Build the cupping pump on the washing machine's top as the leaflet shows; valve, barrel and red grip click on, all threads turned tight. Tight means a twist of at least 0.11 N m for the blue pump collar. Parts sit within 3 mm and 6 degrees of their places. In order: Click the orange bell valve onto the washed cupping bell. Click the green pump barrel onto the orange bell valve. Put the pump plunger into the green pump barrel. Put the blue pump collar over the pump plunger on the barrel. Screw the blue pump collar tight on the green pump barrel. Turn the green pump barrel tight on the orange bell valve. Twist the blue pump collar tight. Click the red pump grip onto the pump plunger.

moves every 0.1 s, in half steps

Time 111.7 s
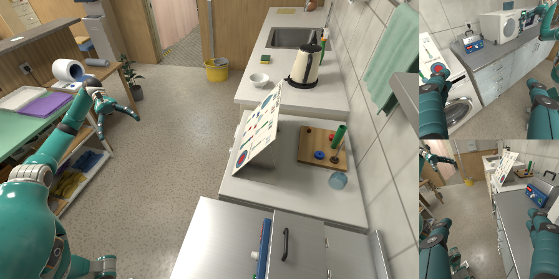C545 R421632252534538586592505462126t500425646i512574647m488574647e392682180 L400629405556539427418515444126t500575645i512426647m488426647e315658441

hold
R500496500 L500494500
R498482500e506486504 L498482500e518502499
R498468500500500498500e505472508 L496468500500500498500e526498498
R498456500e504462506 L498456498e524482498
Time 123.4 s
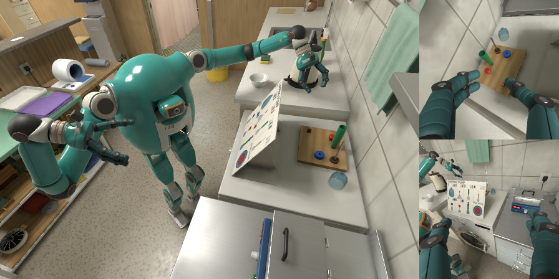C545 R431600357592537513512505401126t500425646i512574647m488574647e355651354 L605627452535574443408539494039t500534646i512477647m488477647e545619537

L503508499t500487500
Lt500496499i500505499m500505499
Lt500487495i500511496m500511496
Lt500496499i500502499m500502499
Lt500489497i500505498m500505498
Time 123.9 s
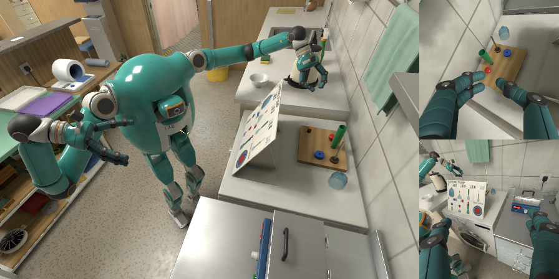C545 R431600357592537513512505401126t500425646i512574647m488574647e355651354 L605627451535575443408538494018t500520644i512485645m488485645e545619536

Lt500503502i500496502m500496502e496484509
Lt500503502i500495502m500495502e491464521
L499498502t500504502e489450524
Le489448521
Le488452518
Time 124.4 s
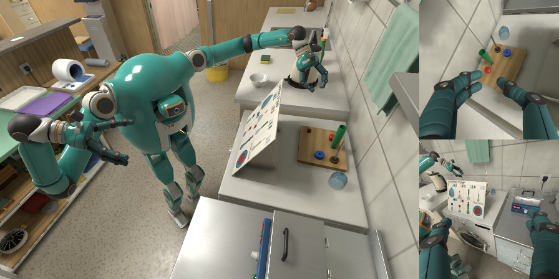C545 R431600357592537513512505401126t500425646i512574647m488574647e355651355 L605627452535575444408538494024t500521645i512480647m488480647e543609541

L502500501i500499500m500499500
hold
L500498500498500499500
L500498500
hold
hold
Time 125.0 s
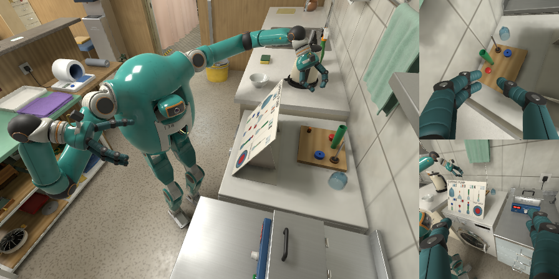C545 R431600357592537513512505401126t500425646i512574647m488574647e355651355 L605627452535574443408539494024t500521645i512480647m488480647e542606542

L502504501497500498500
L501512503491500496500
L499538502485500493500
L499564502482500491500
L498588503484500492500
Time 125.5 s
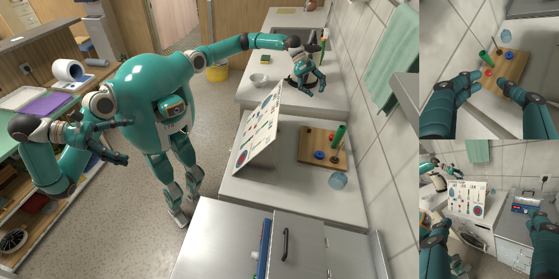C545 R431600357592537513512505401126t500425646i512574647m488574647e355651355 L605635452539567436410542489024t500521645i512480647m488480647e539609548

L501598503487500494500
L501604503491500496500
L499604502492500497500
L500600500495500497500
L500588500497500498500
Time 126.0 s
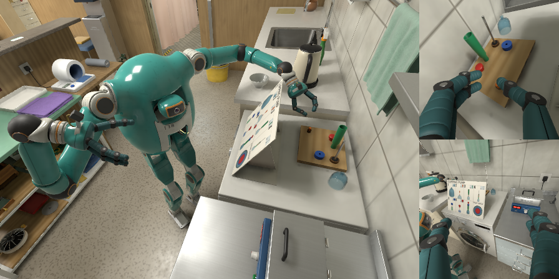C545 R431600357592537513512505401126t500425646i512574647m488574647e355651355 L606663452541559431412545485024t500521645i512480647m488480647e535626551

L498570499
L500550500498500499500
L500530500
L499516502
L500508500
